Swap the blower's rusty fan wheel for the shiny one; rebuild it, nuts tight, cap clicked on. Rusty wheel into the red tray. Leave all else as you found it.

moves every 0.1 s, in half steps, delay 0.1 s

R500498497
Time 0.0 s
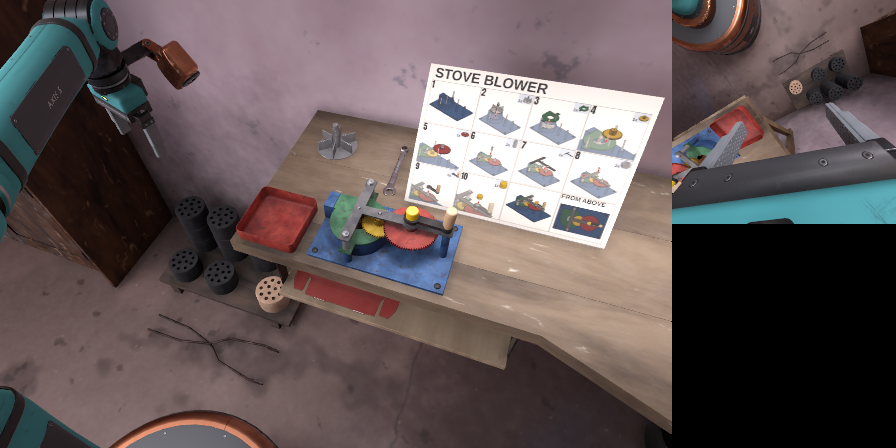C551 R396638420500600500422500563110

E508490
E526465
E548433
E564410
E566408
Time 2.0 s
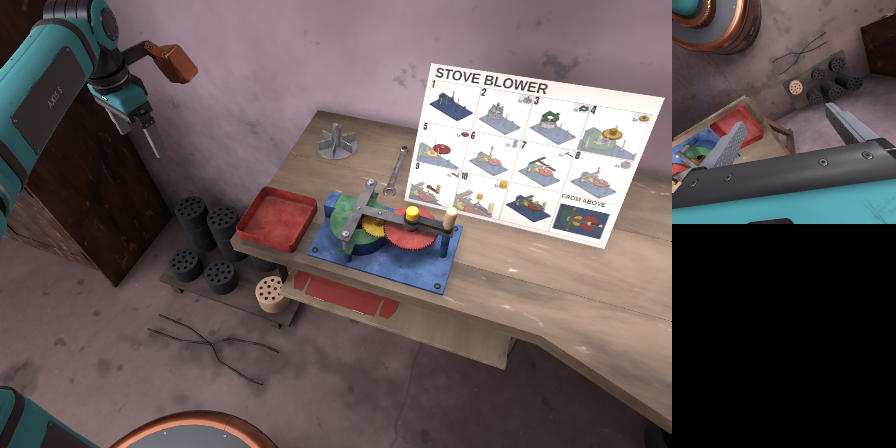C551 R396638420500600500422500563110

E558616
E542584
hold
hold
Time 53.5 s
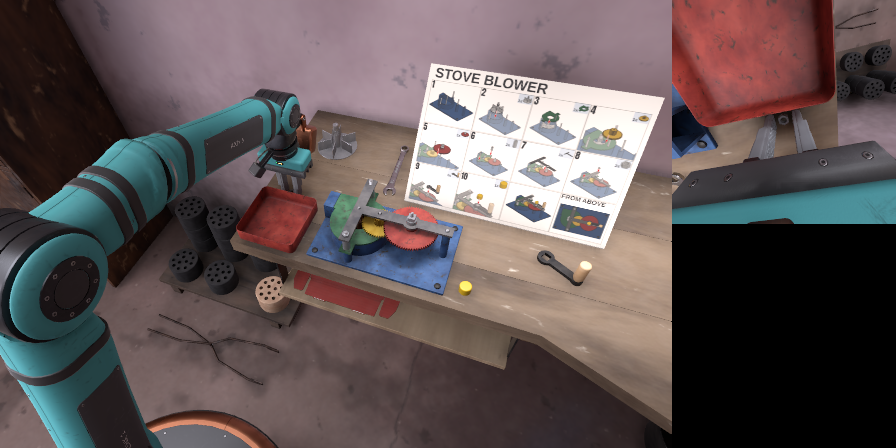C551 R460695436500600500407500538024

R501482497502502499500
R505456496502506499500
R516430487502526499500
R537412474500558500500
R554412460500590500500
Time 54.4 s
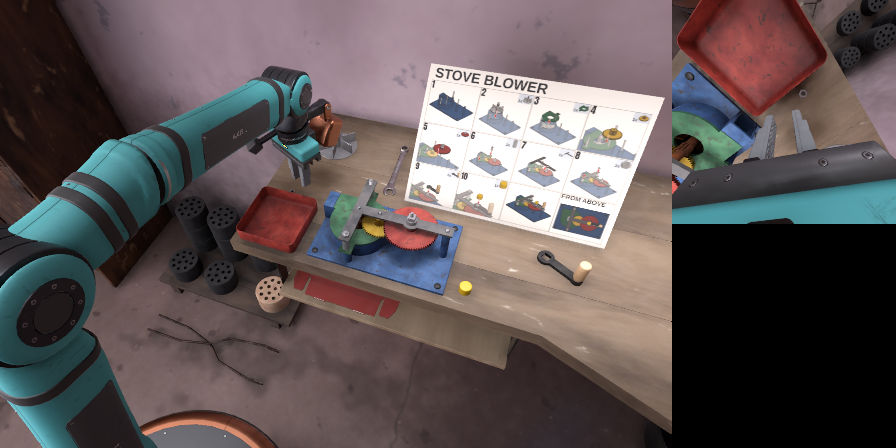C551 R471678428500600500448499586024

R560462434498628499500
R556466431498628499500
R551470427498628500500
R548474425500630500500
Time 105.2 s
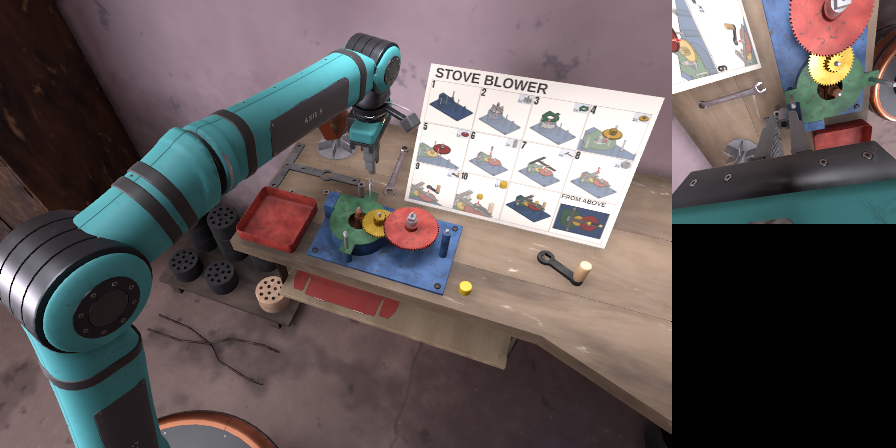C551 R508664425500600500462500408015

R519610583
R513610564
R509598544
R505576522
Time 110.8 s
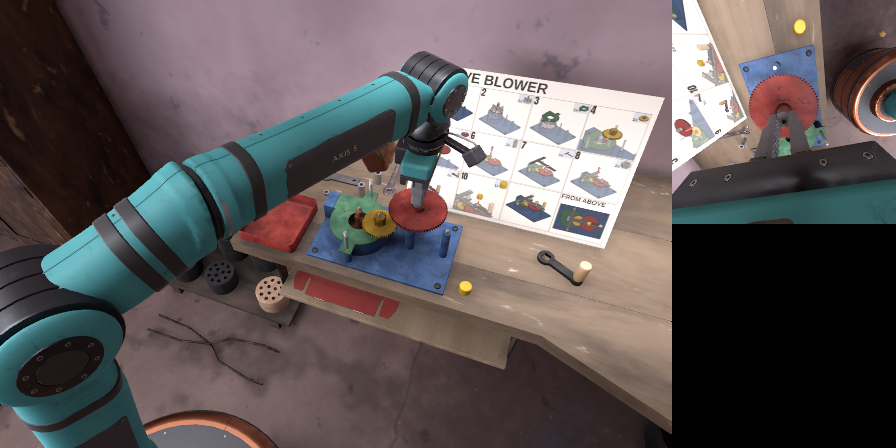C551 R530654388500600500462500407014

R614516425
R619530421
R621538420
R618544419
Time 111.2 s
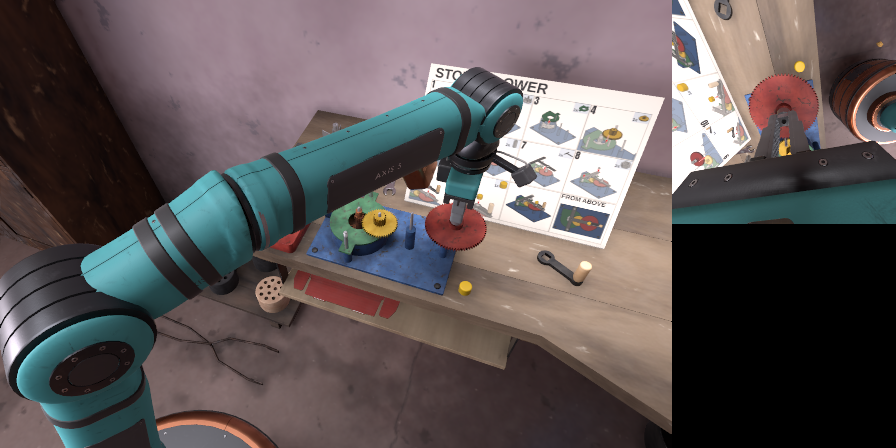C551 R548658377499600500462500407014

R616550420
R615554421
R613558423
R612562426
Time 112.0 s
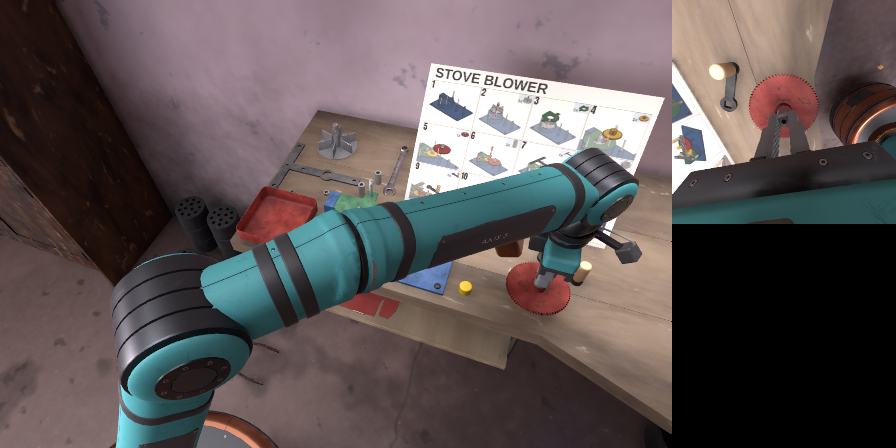C551 R583678354499600500462500407014

R537558474
R516544487
R505524496
hold
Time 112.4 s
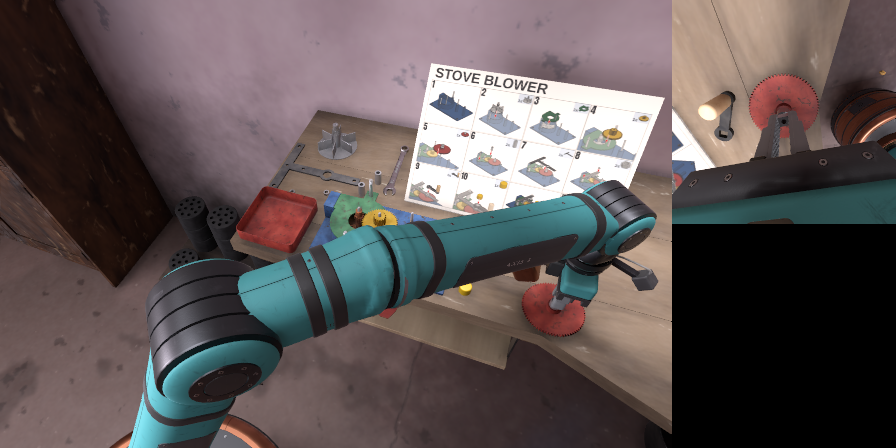C551 R587687351500600500462500407014

hold
hold
hold
R497498499500500500516
hold
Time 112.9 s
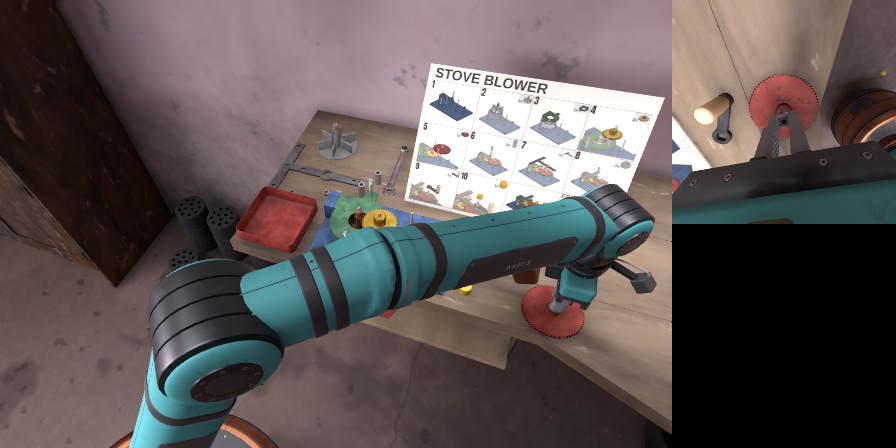C551 R587688351500600500462500407014

hold
hold
R498486501
R494464502
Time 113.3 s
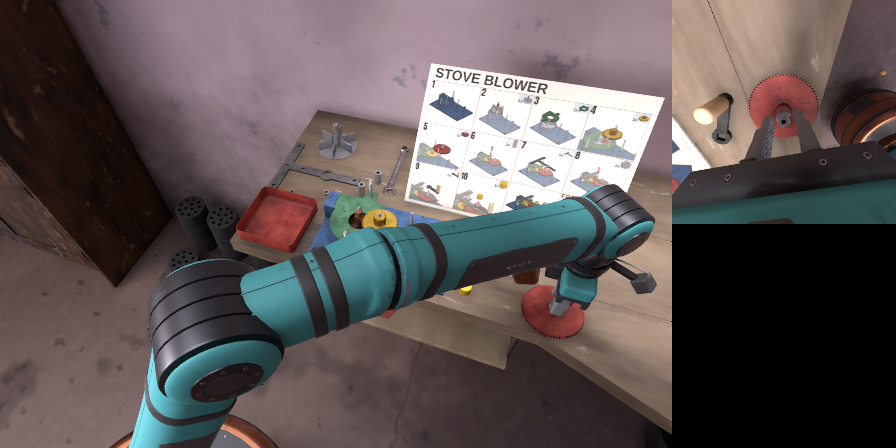C551 R587688351499600500462500407030

R477440512499498498500
R449426527499492498500
R417422547499488498510
R393428562500484500500
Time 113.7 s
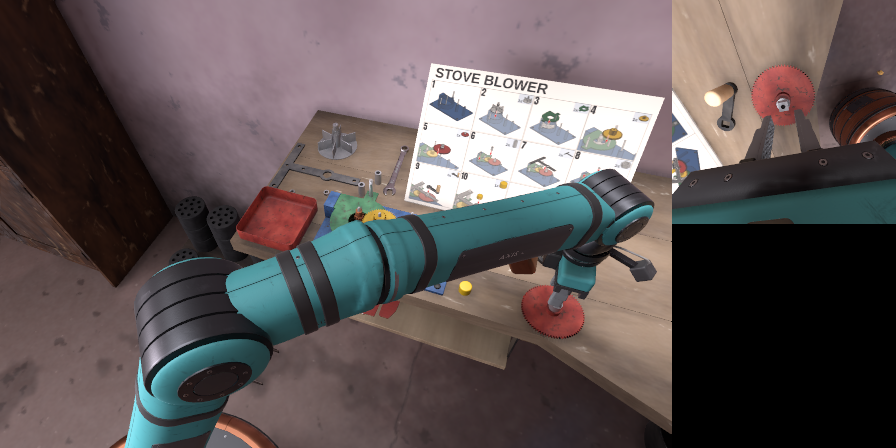C551 R584680353500600500464500407030

R381438570500484500500
R374446574500482500500
R371452576500482500500
R368458575501480502500
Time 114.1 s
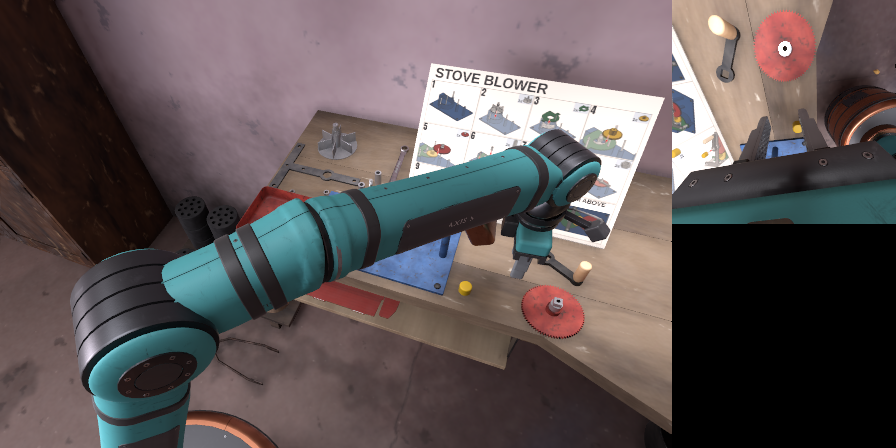C551 R564670365501600499473500404040

R367462576501480502500
R366466576500480502500
R366472579502482502500
R364478579502482500500
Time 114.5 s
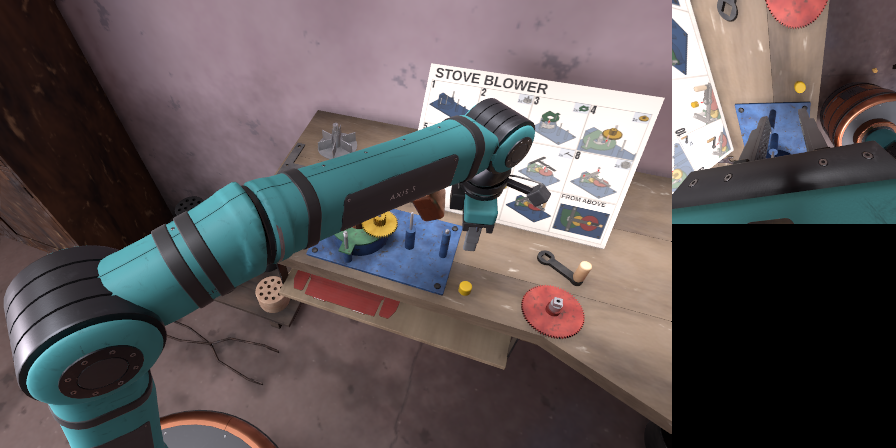C551 R544665377500600499484499401040

R365486579502482500500
R364494578500480500500
R368510576500480502500
R374532572500482502500
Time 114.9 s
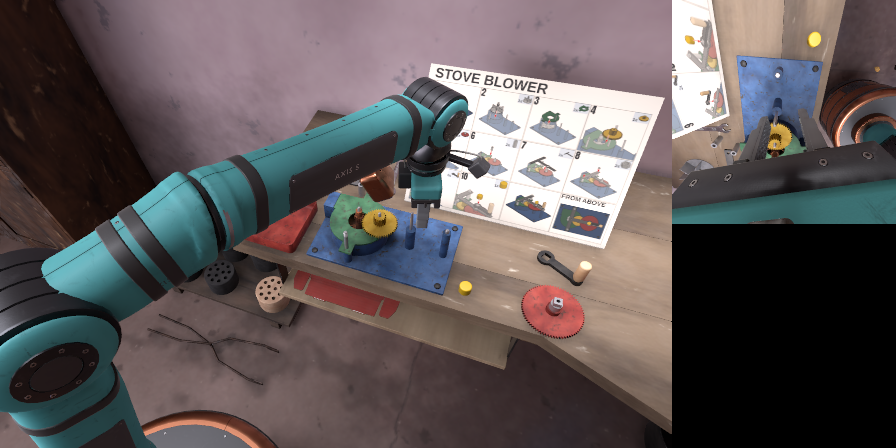C551 R524664389501600500494500400040

R398556561500486502500
R430576541
R460578521502494502500
R484568508
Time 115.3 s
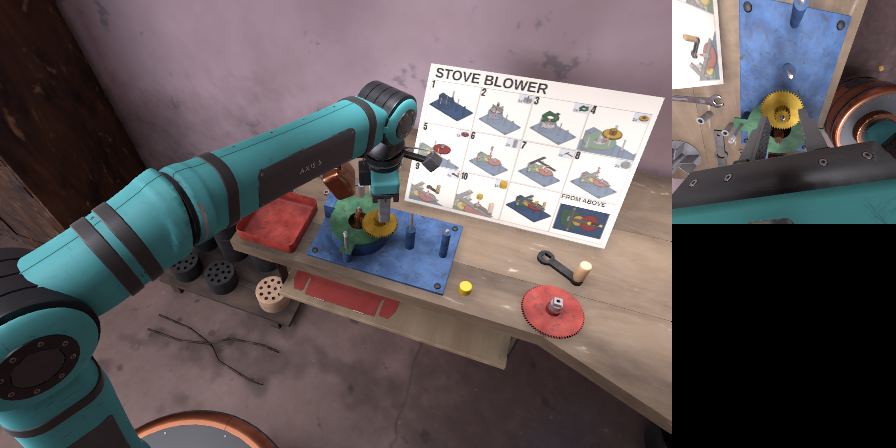C551 R511674397500600499500499400040

R492544502
R496524500
hold
hold
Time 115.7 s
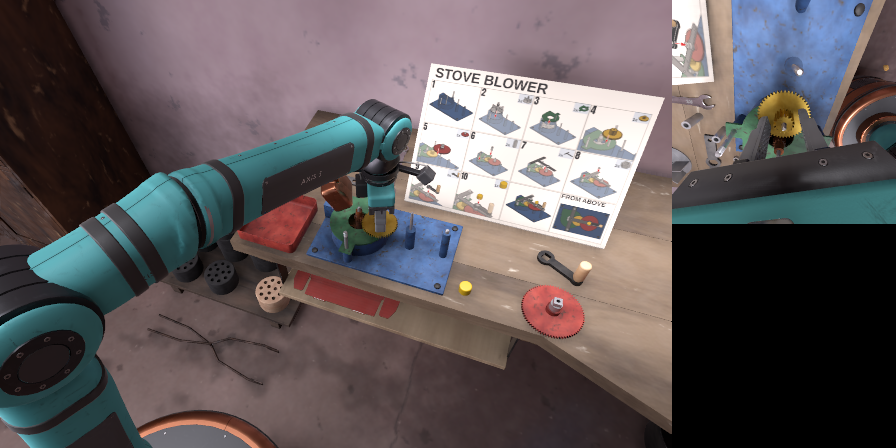C551 R510679398500600500500500400040

R498498498500500500475
hold
hold
hold
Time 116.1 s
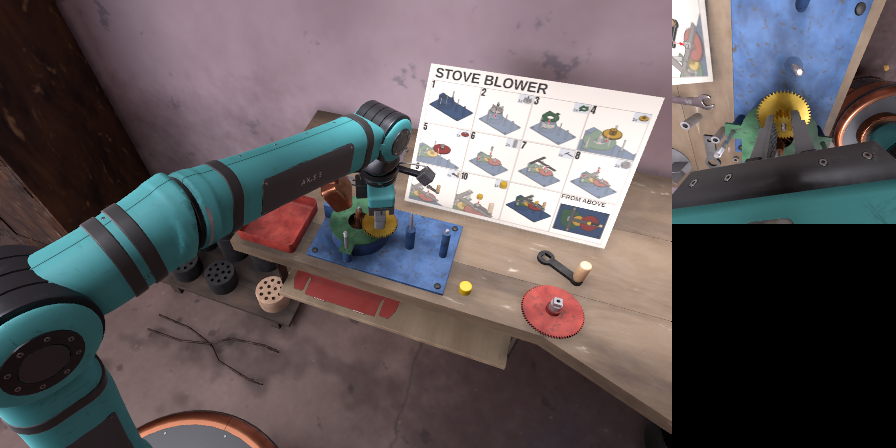C551 R510680398500600500500500400021

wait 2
R500478500500500498490
R500456500
R500428500
R498412504500500500500
R496416528500498500500
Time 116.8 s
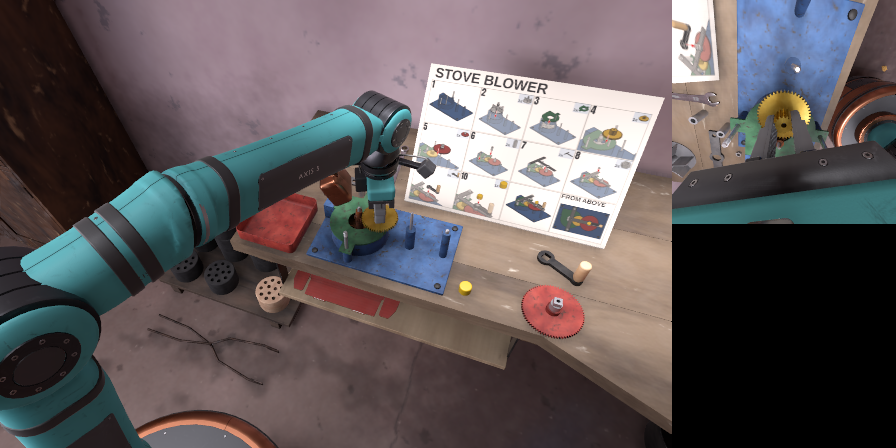C551 R510672398500600500500500400021

R494430562500496500500
R491452600500494500500
R488470626500492500500
R487486642500492500500
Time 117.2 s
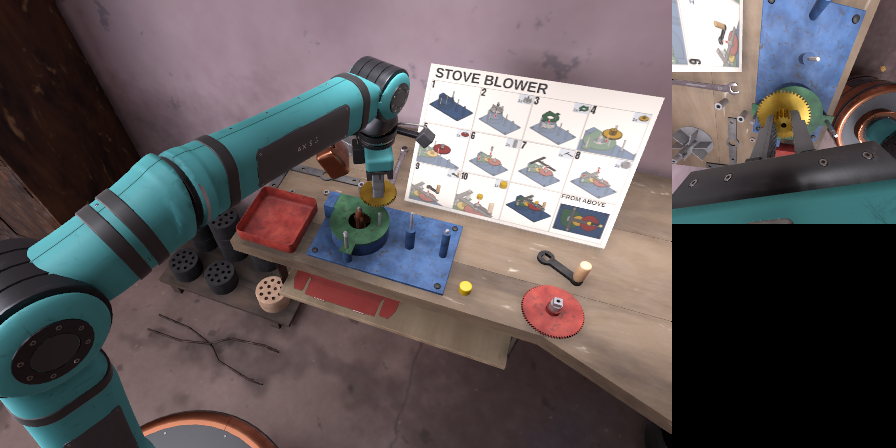C551 R509663410500600500503500400021

R485498648502490500500
R486514648502490500500
R486526645502490500500
R486544639502490500500
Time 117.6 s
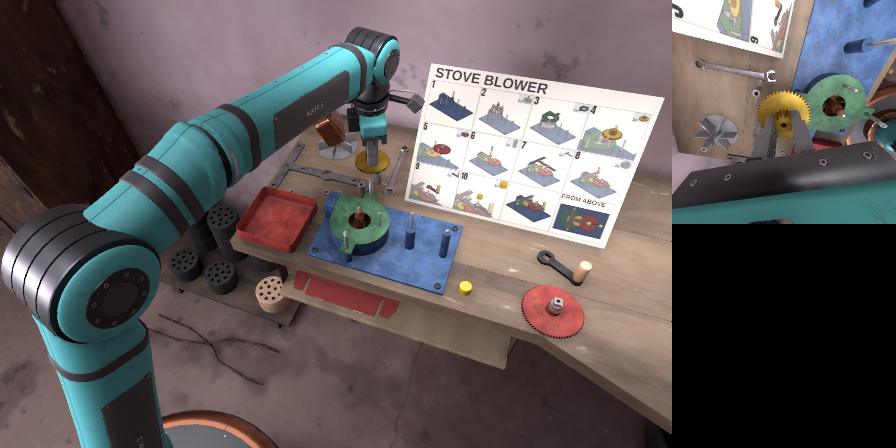C551 R507664430500600500507500400021

R487562631500492500500
R489586613500492500500
R492604594
R493606564502496500500
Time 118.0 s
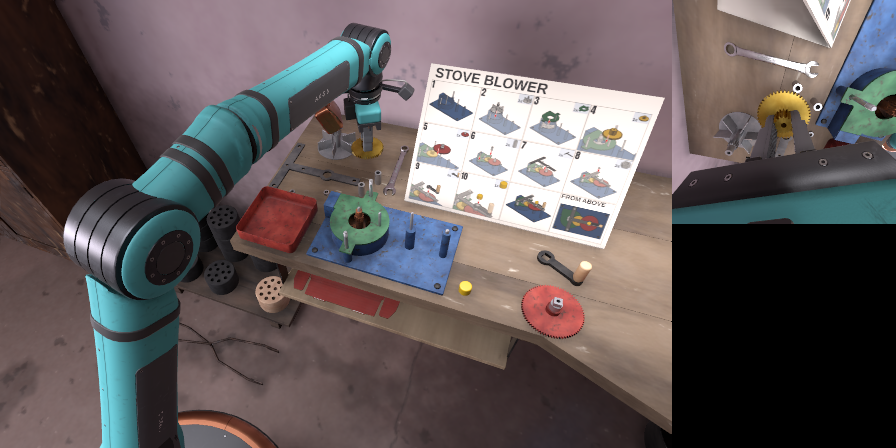C551 R505676451500600499512499401021

R495598538
R498576516
R499554504
R500532500
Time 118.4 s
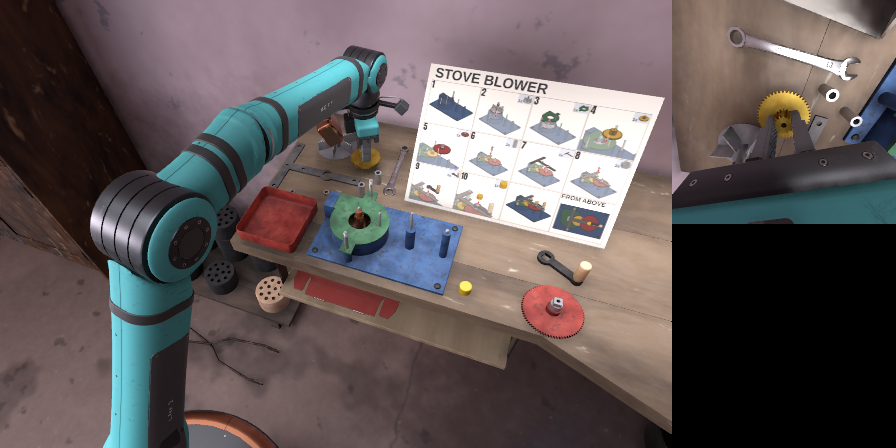C551 R505690456500600500513500401021

hold
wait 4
R501498496
R503500496
hold
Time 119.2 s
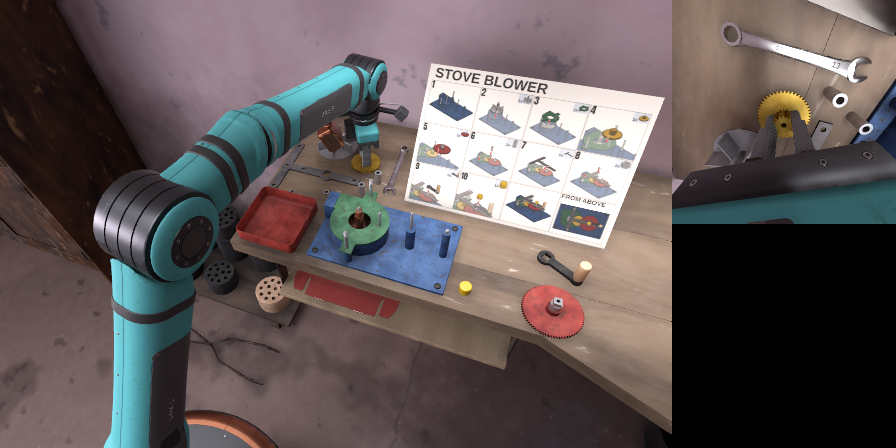C551 R505692457500600500513500401021

hold
hold
R500496498
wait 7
R500496498500500500519
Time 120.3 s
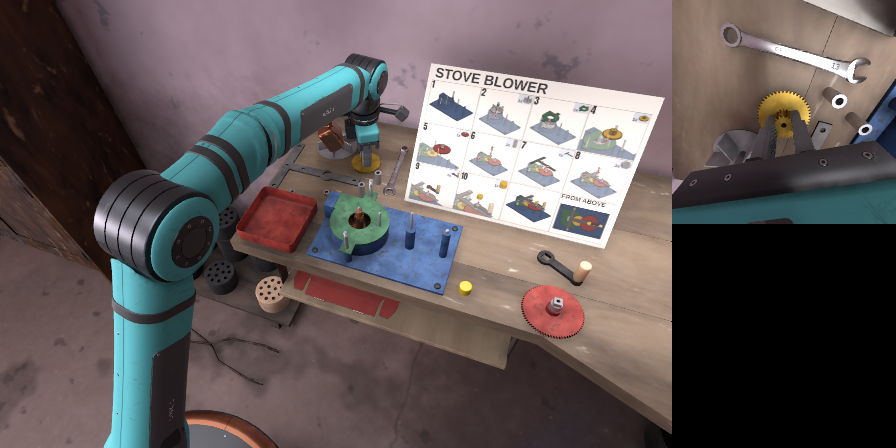C551 R505692456500600500513500401021

hold
hold
hold
R500492498
R500472498
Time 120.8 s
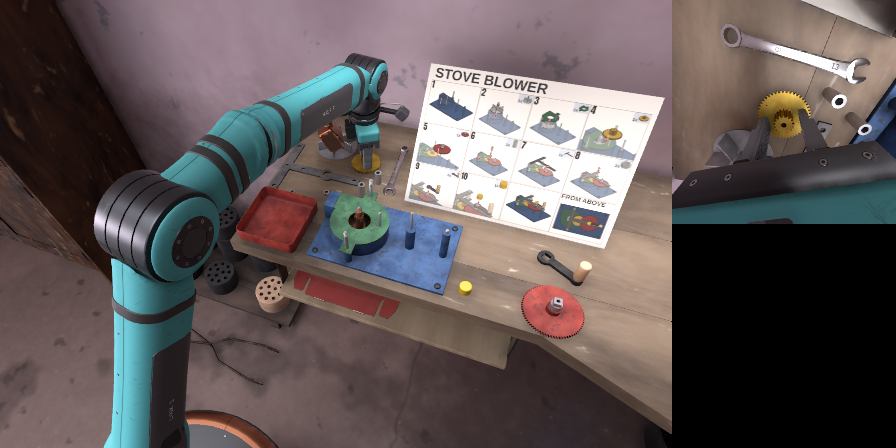C551 R505692456500600500513500401040

R501446492
R502424470500506500500
R504414442500514500482
R508412410500522500500
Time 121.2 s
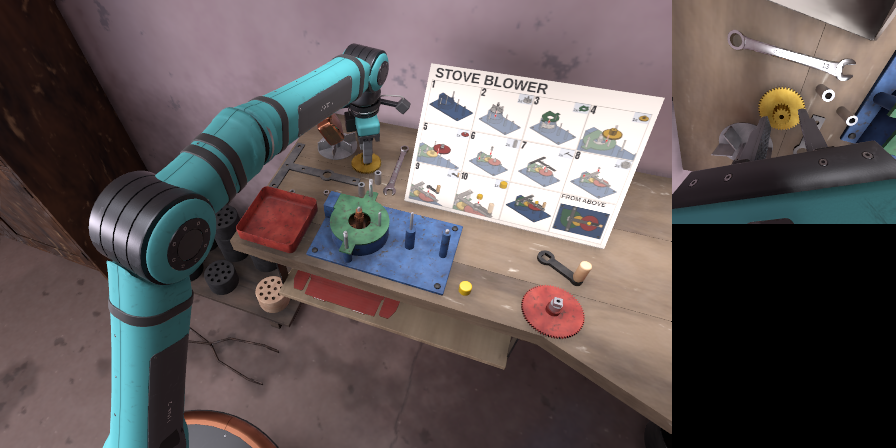C551 R506683453500600500511500401040

R508412388500528500500
R510416374500532500500
R510420366500534500500
R512430360500536500500
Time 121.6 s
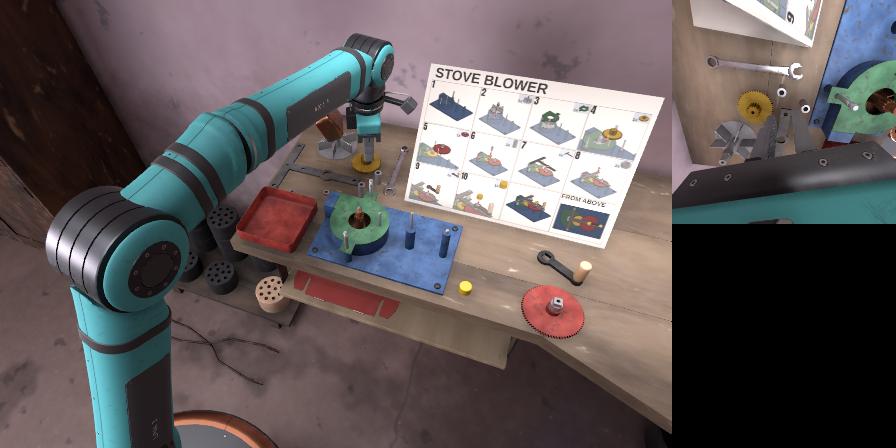C551 R507670436500600500495500400022

R511442355500536500500
R512460350498538500500
R511486351498538500500
R510526364498534500500
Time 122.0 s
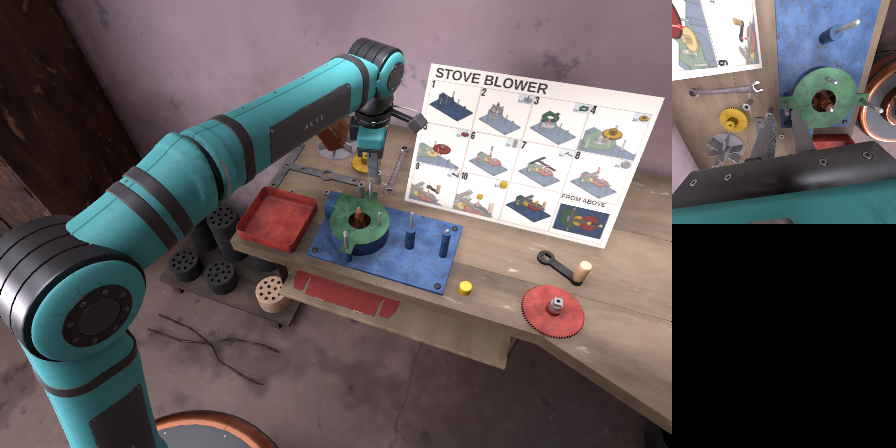C551 R509663414500600500476500403022

R508562383500530498500
R504586417499520498500
R501592449499512498500
R501576474
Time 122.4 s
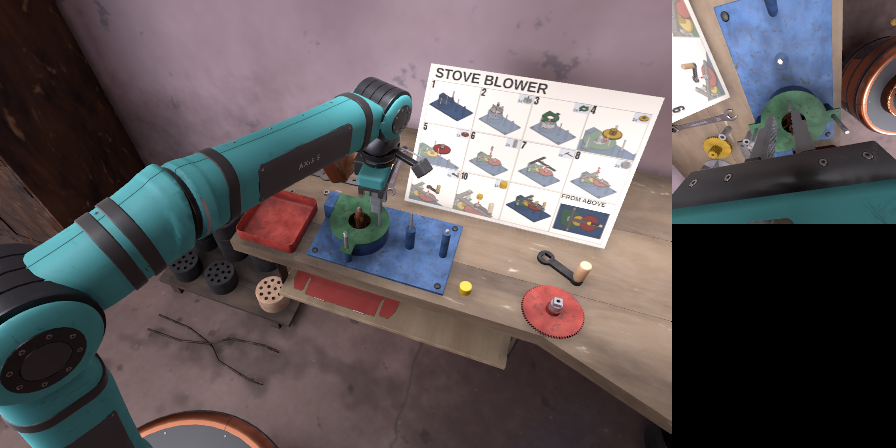C551 R510674399500600500463500407022

R500556489
R498532494
hold
hold
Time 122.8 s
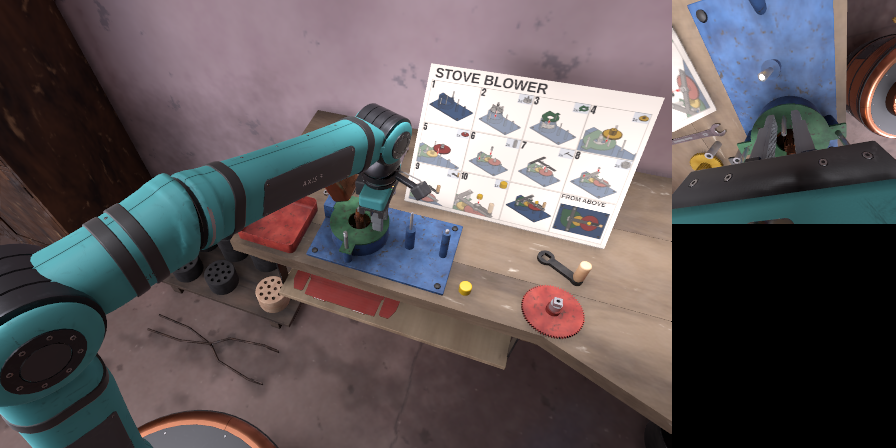C551 R510682397500600500462500407022

R497498499500500500478
hold
hold
hold
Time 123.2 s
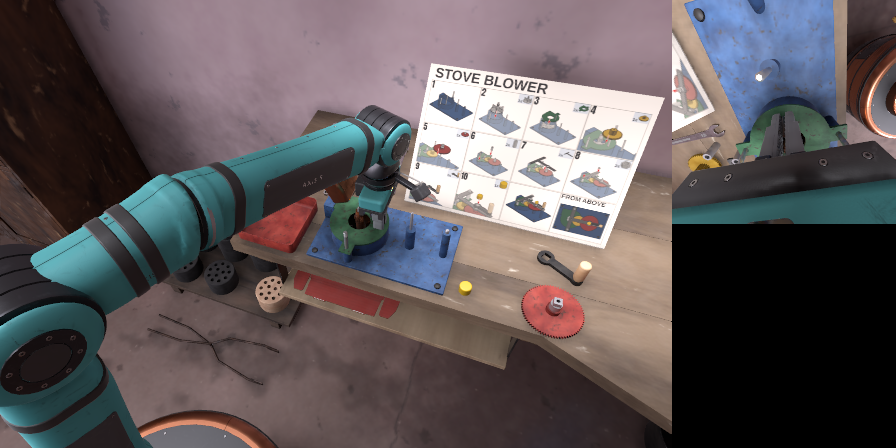C551 R510682397500600500462500407005

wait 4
R498498501
hold
R498496501
hold
hold
R497484499
R497470499
R497448499
